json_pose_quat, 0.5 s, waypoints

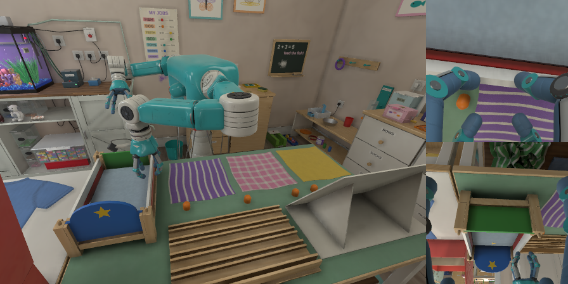R 396 7 226, 7 55 -83, -62 67 40, 126, tips 0 -73 123, 72 0 123, 0 72 123, -72 0 123. L 351 400 138, -4 2 -100, 64 -77 -4, 46, tips 0 30 123, 29 0 123, 0 -30 123, -30 0 123. Base. Camera 386 953 546, -38 -78 -50, -91 42 3
{"right": {"position": [0.396, 0.007, 0.226], "rotation": [0.128, -0.307, 0.906, 0.262], "gripper": 0.126, "thumb": [0.000, -0.073, 0.123], "index": [0.072, 0.000, 0.123], "middle": [0.000, 0.072, 0.123], "ring": [-0.072, 0.000, 0.123]}, "left": {"position": [0.351, 0.400, 0.138], "rotation": [0.017, -0.940, -0.342, 0.013], "gripper": 0.046, "thumb": [0.000, 0.030, 0.123], "index": [0.029, 0.000, 0.123], "middle": [0.000, -0.030, 0.123], "ring": [-0.030, 0.000, 0.123]}, "base": [0.000, 0.000, 0.000]}

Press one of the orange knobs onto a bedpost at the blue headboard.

{"left": {"position": [0.296, 0.440, 0.133], "rotation": [0.003, -0.796, -0.605, 0.004], "index": [0.030, 0.000, 0.123]}}
